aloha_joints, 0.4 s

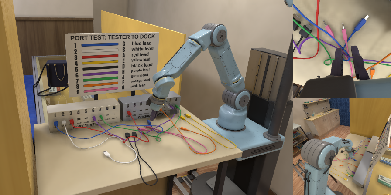R joints -3 28 4 104 -31 50 56, 573 20 66, 14 -16 -98, -76 -65 0, 18. Torso joints 429. Base. Camera 1057 973 599, -39 -84 -38, -91 41 5
[-0.047, 0.483, 0.077, 1.820, -0.541, 0.865, 0.969, 0.25, 0.429, 0.000, 0.000, 0.000]

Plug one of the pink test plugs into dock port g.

[0.003, 0.580, 0.066, 1.785, -0.522, 0.771, 0.945, 0.25, 0.429, 0.000, 0.000, -0.001]
